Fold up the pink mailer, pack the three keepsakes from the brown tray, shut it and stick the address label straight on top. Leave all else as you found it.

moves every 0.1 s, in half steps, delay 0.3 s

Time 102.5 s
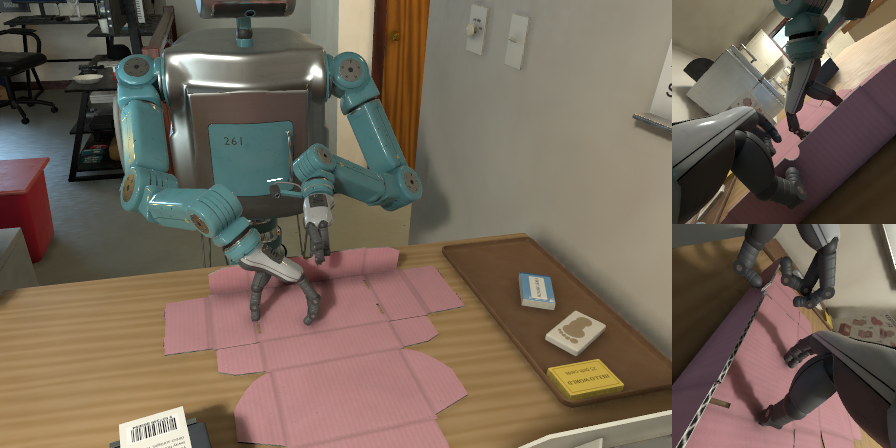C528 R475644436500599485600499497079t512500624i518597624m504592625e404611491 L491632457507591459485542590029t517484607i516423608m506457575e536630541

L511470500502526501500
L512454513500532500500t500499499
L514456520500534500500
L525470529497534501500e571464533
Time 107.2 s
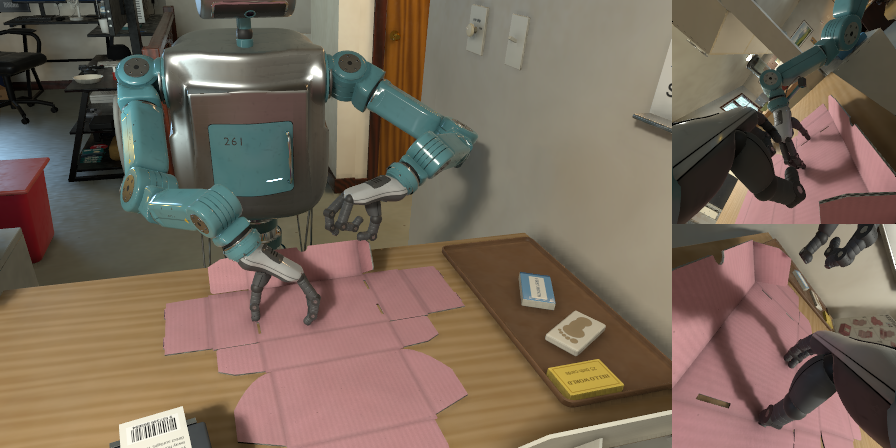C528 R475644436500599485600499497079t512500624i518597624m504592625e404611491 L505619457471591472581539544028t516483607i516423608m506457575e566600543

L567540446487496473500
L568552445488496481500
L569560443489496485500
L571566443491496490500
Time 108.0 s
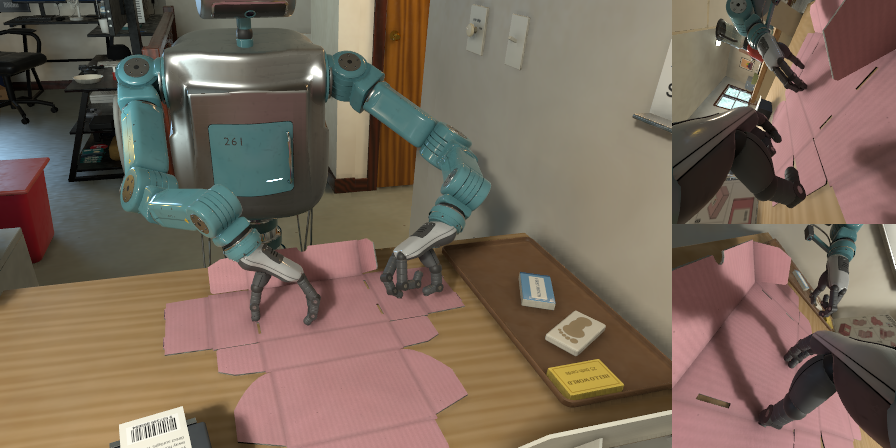C528 R475644436500599485600499497079t512500624i518597624m504592625e404611491 L535636434502589455588520544028t516483607i516423608m506457575e561600535

hold
L501516498e501498503
L500530500
L502536501
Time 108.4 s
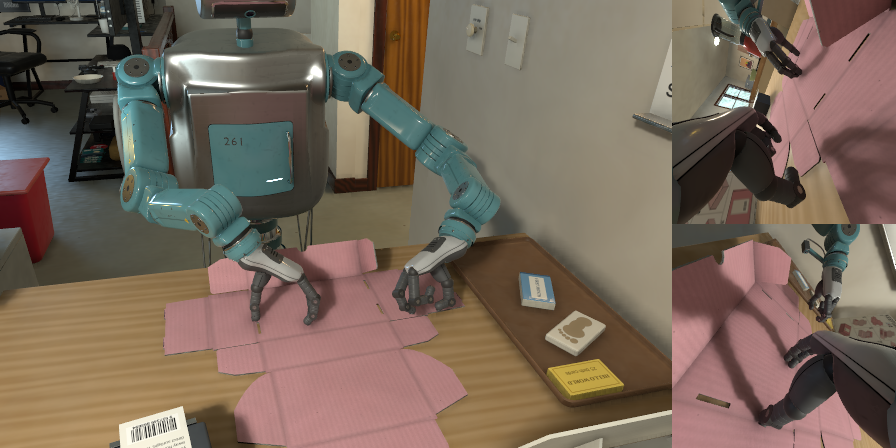C528 R475644436501599485600499497079t512500624i518597624m504592625e404611491 L538640431504588453588519544028t516483607i516423608m506457575e558602532

L500536500
L495522496
L489510494
L486504492
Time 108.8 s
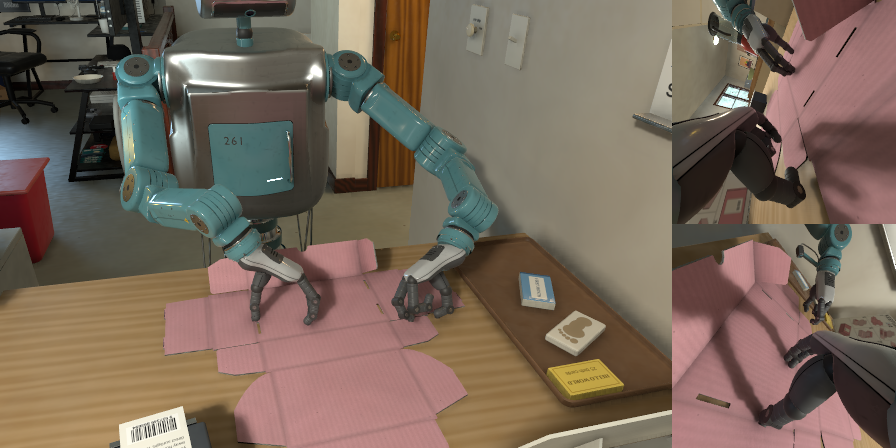C528 R475644436501599485600499497079t512500624i518597624m504592625e404611491 L538645432505588453588519544028t516483607i516423608m506457575e558603533

L486502492499502502500
L491494496493506512500
L494484500487512523500
L496478500485516528500t500498499
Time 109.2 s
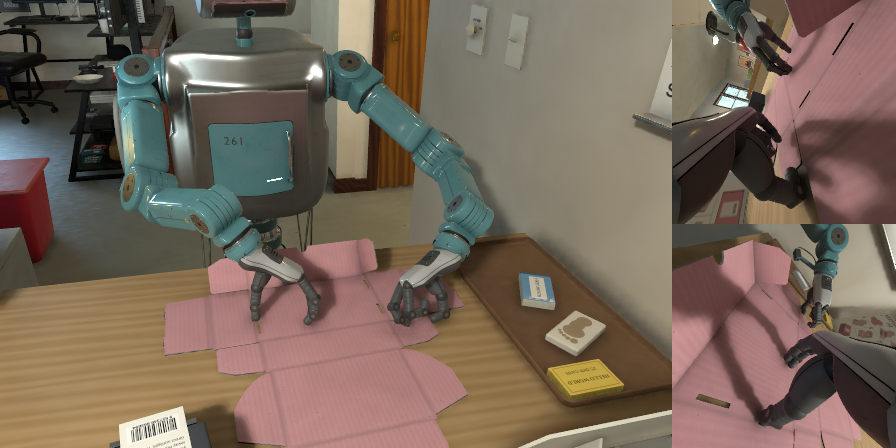C528 R475644436501599485600499497079t512500624i518597624m504592625e404611491 L536646431505588453588519544029t516484607i516423608m506457575e557604532

L494474500482516530500t500497499
L490472498483516528500
L486470497484514526500t500497498
L479468494488512521500t501496498
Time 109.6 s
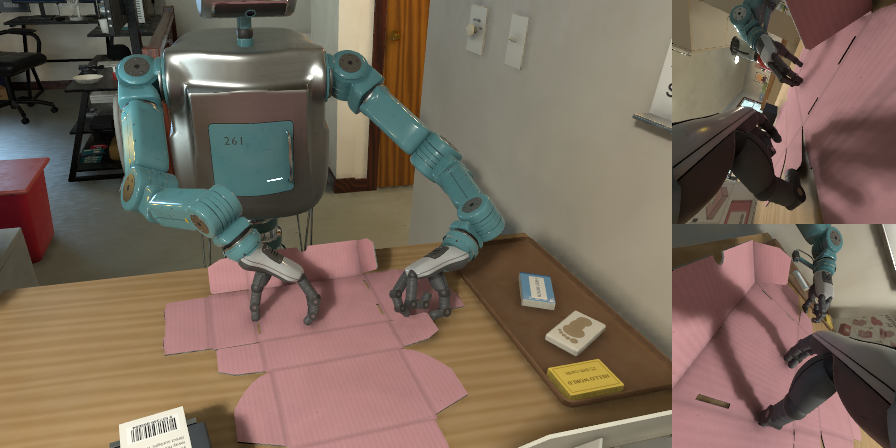C528 R476644436501599485600499497079t512500624i518596624m504592625e404611491 L536642432487583446587536534030t516485607i516423608m506457575e556606533

L474472490492508514500
L468476482
L464482476502500501500
L460492470504498495500t502501500
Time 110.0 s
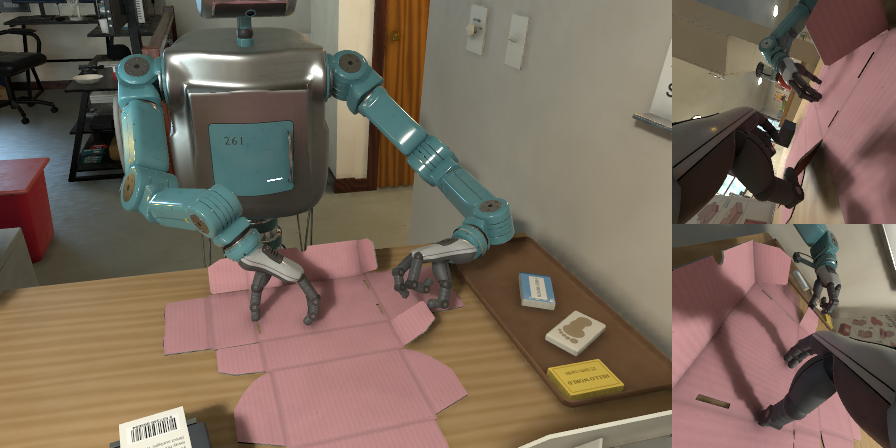C528 R476644436501599485600499497079t512500624i518596624m504592625e404611491 L533634432469573439582552522027t515482606i516423608m506457575e554608532

L460502465505496491500t502503501
L451512466509492488500e492492482
L443524465512490485500t502505502e490492481
L439540468513490483500t502507502e483496478
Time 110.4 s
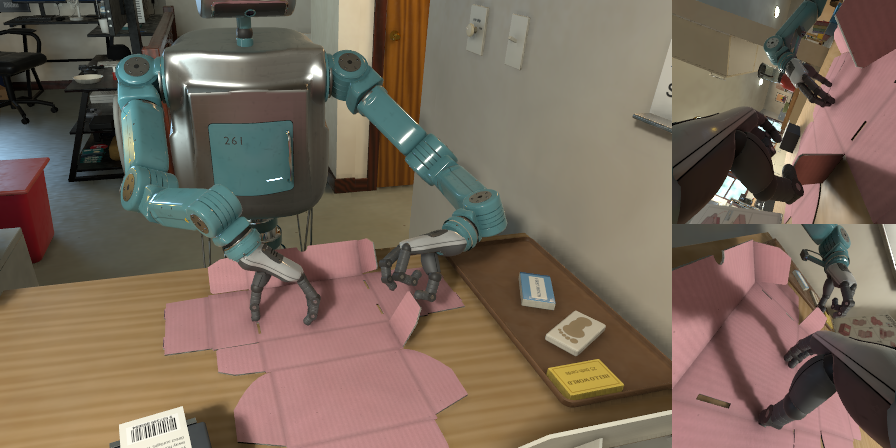C528 R475644436500599484600499497079t511500624i518597624m504592625e404611491 L527629428471574440583551523024t515479605i516423608m506457575e552606529

L439530470508490484500
L446532479508492484500t500502501
L455538483510492485500t499501500
L465542485510492485500
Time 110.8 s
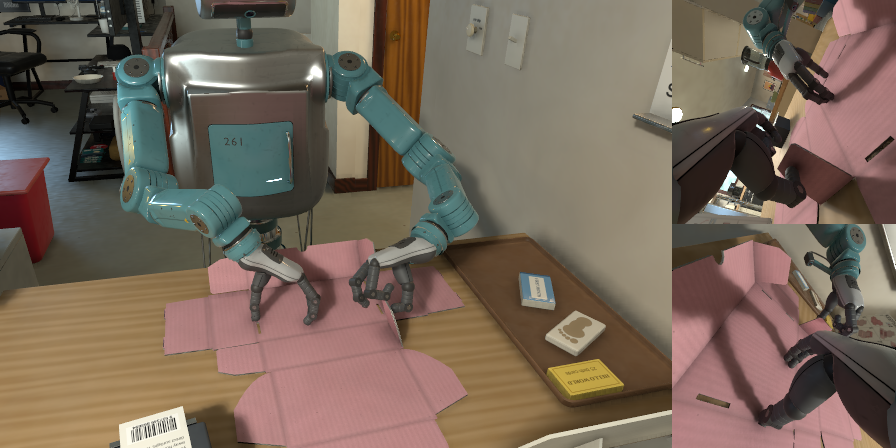C528 R475644435500599485600499497079t512500624i518597624m504592625e404611491 L515633422484582445586539532029t517484607i516423608m506457575e550604525

L475536486509492486500
L494490493505494491500
L515440499501498496500t500499500
L540430507501506496500
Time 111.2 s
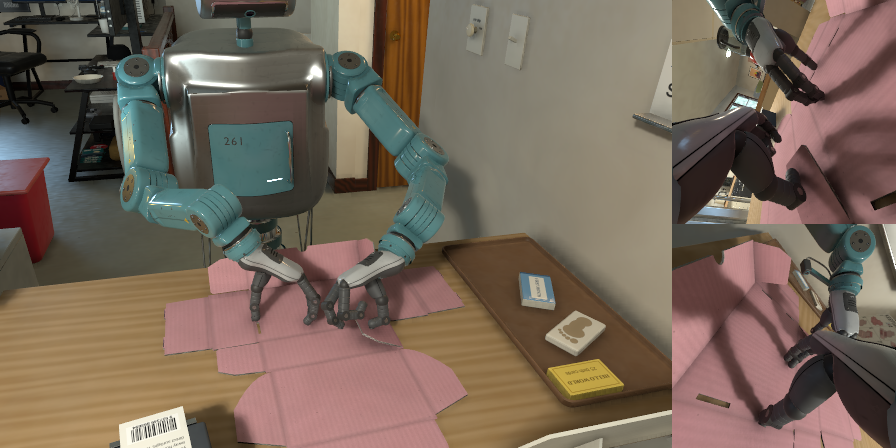C528 R475644436500599485600499497079t512500624i518597624m504592625e404611491 L507641420497587450588526540030t516485607i516423608m506457575e545603520

L560446512502514494500
L578468515503520493500t500499499
L584484517504522491500
L557494509503516493500
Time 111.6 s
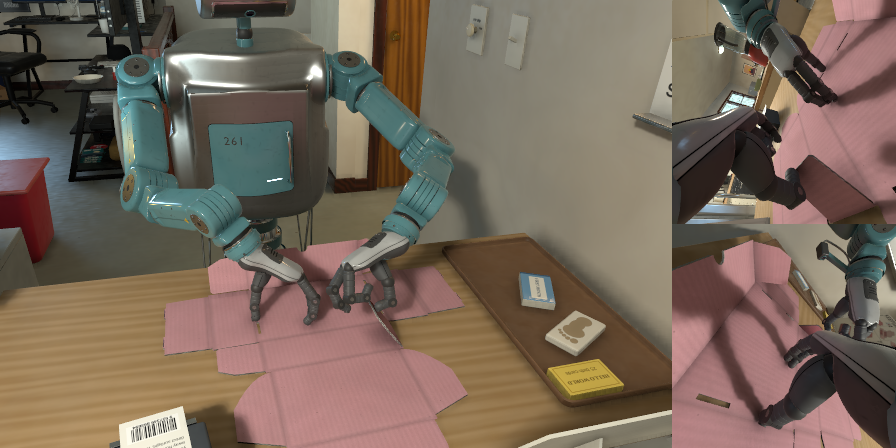C528 R475644436501599485600499497079t512500624i518597624m504592625e404611491 L512630421500587451589522539029t516484607i516423608m506457575e548598520

hold
L501504496
hold
hold
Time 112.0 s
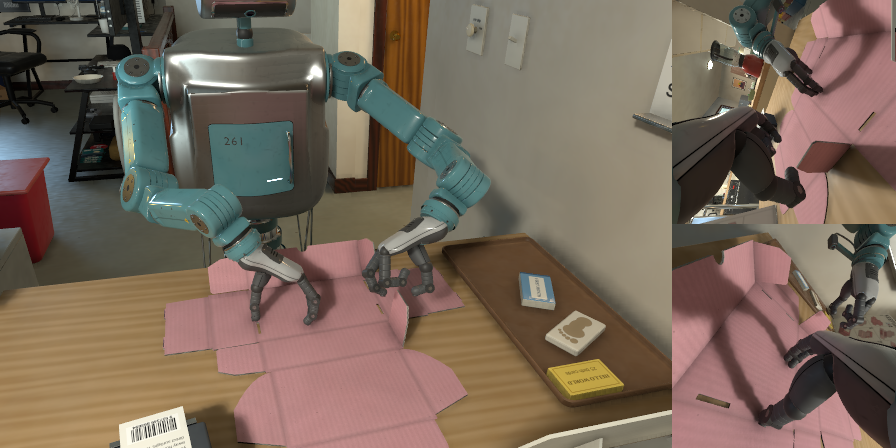C528 R475644436501599485600499497079t512500624i518597624m504592625e404611491 L525626424499588453595516527028t516483607i516423608m506457575e551594520

L503516497t500497500i500503500
L503528497t500495500i500505500
L504532495502500501500
L502530494t501496500i501505500
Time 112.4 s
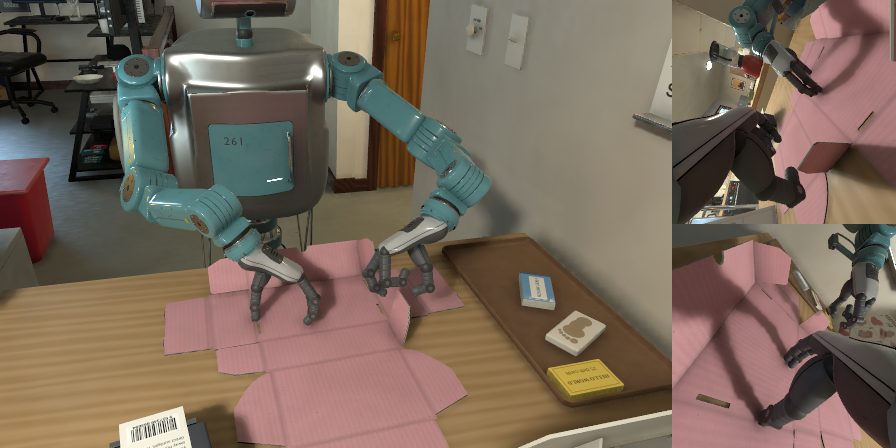C528 R475644436501599485600499497079t512500624i518597624m504592625e404611491 L525626424499588453595516528028t516483607i516423608m506457575e551593520

L503532497i501505500e497504501
L503530497i500505500
L503520497t500499500i500505500
Lt500497500i500505500
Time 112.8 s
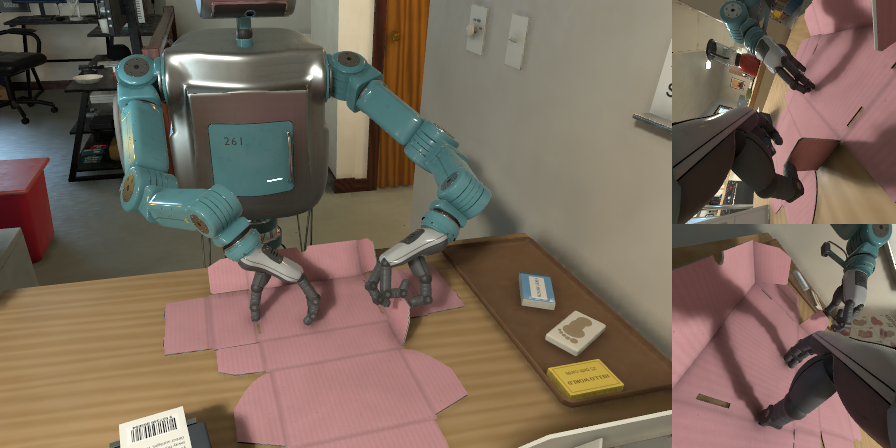C528 R475644436501599485600499497079t512500624i518597624m504592625e404611491 L525632424499588453595516528020t517478607i517429608m506457575e550595520

Lt500496500i501505500
Lt500496500i500505500
Lt501496500i501505500
Lt501496500i501505500
